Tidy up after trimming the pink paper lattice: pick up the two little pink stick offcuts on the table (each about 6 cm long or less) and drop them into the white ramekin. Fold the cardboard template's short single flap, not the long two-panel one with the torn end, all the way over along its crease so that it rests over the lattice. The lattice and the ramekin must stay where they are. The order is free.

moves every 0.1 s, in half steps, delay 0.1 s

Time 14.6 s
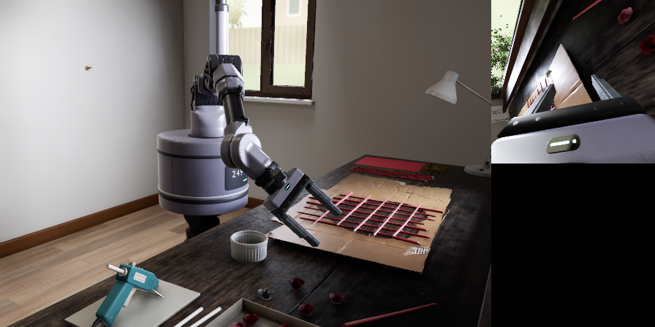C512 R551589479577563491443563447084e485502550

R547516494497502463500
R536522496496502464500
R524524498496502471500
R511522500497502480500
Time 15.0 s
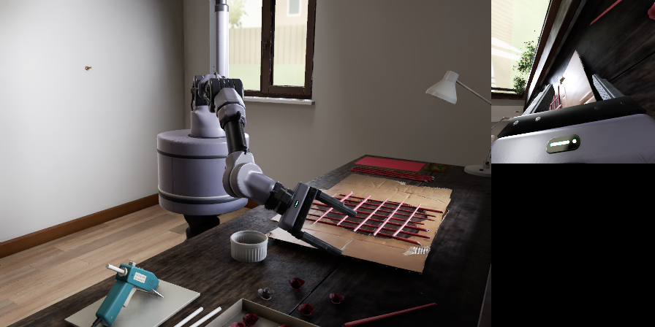C512 R561592478591541490461574445089e486519549

R502514501
hold
hold
R500500500501500498500
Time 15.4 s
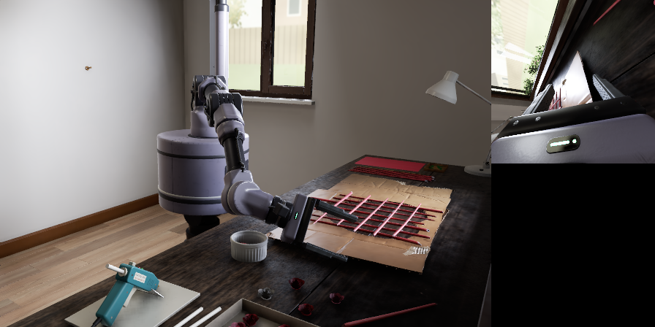C512 R562595478594533489467576445089e485527549

hold
hold
R507506509
R513510518
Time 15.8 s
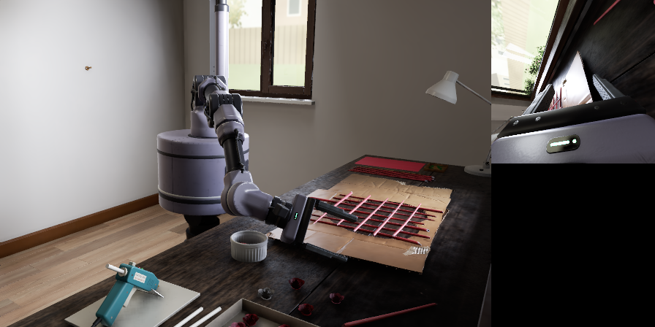C512 R562595478594532489467577445089e485528549

R512506519
R510498519
R510486514499498502500
R507470509499496504500
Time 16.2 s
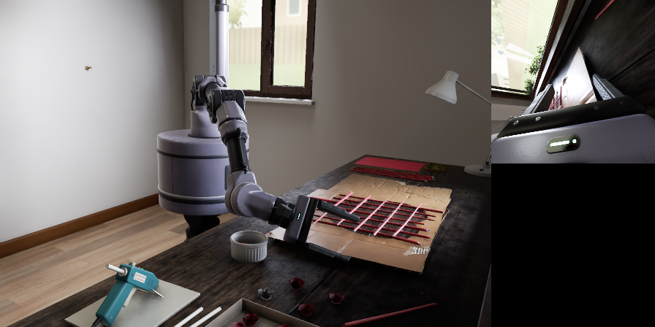C512 R565596482594532489467577445090e487524549

R511452517493492512500
R516438525486490520482
R519438533482486525500
R521446536484484530460
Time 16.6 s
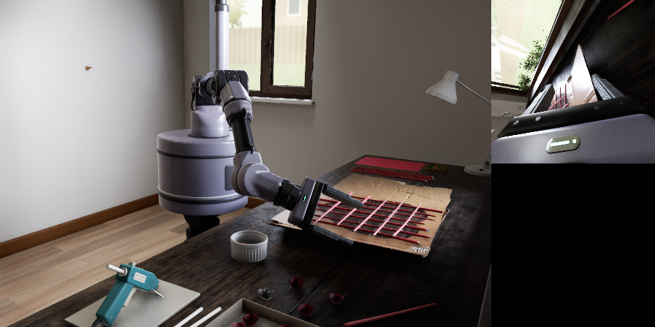C512 R567586485591539491464570439090e490508550

R523456535485484533461
R524466537487482534471
R527474542491484535500
R530478546491484535500
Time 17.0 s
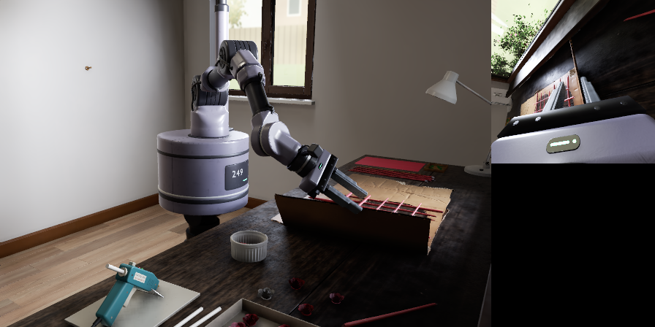C512 R572576493581559495457553427035e496489557

R533482553491486535500
R535488558493488536500
R537496561492488538500
R537504561492490538500
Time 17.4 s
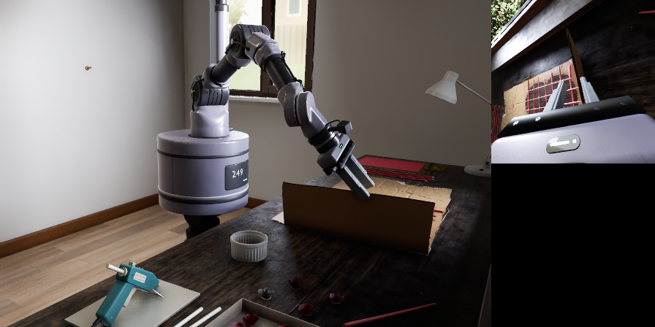C512 R579573504564577498453537420035e504478566

R539512562492492538500
R538520564489494539500
R539532562486496537500
R537542561485498535500
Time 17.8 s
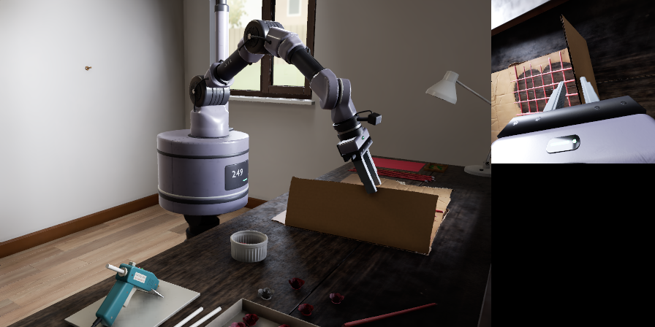C512 R587575518540592496450518415035e516475575

R535552558483500534500
R531560553480500529500
R524554539481500521500
R516540525484500513500
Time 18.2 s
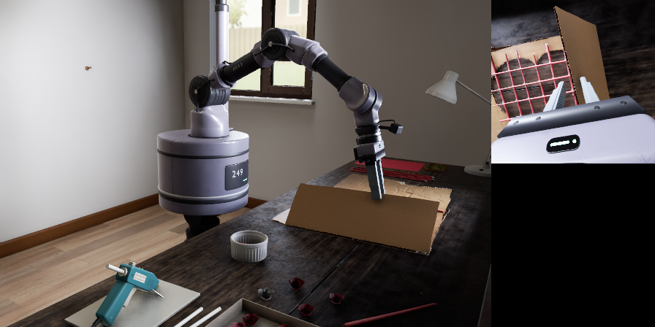C512 R595586530517597484450495414035e529481585

R511530517488500508500
R508524512492500505500
R504514506
hold
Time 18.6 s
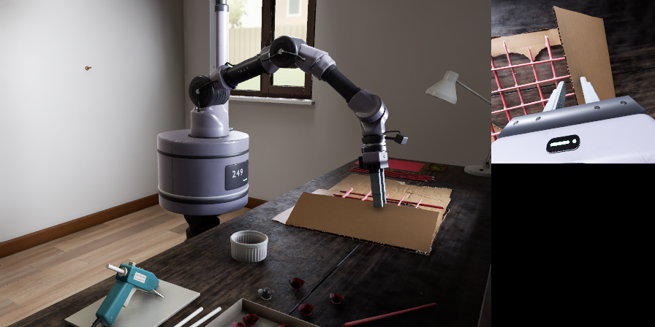C512 R598593535510597476451483415035e535485589

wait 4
R498502499
hold
hold
hold
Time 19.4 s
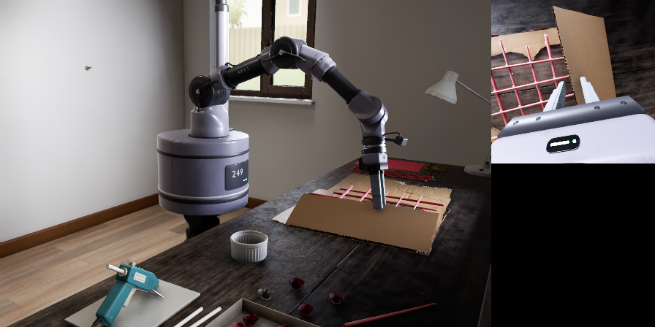C512 R597594535510596475450483415035e535485589

R499482504
R496460509500500500512
R494434515
R494416517500500500540
R496406511499500502540
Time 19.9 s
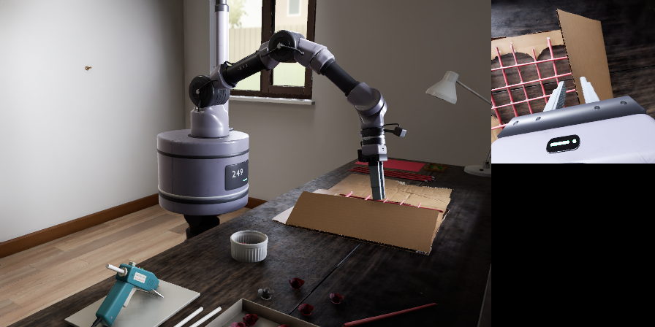C512 R597586537510596475450483415035e533479591

R498406506499502502540
R499426502502502501540
R500448500502500501533
R500474500
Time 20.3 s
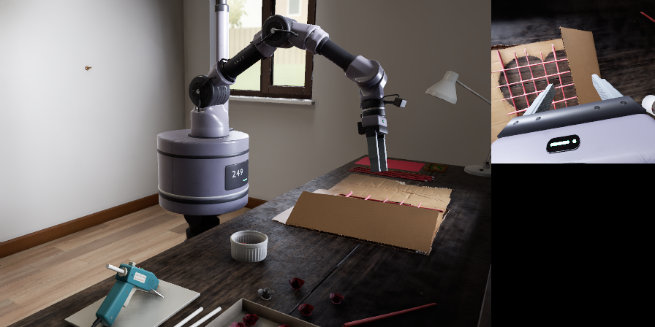C512 R596566538510596474450483415097e528469595

R502492501
hold
hold
hold
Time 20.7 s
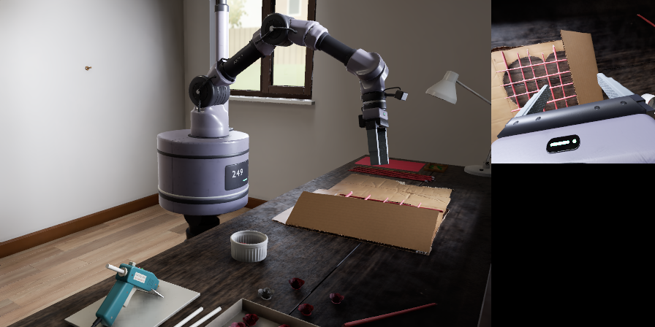C512 R596563538510596475450483415109e527468595

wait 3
R502498501
hold
R500500500
hold
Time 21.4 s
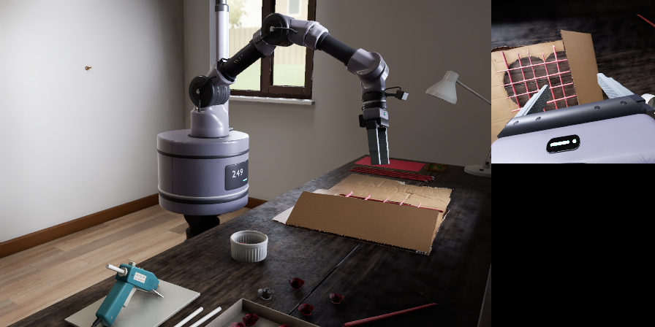C512 R596563538510596475450483415109e527468595

hold
hold
hold
hold
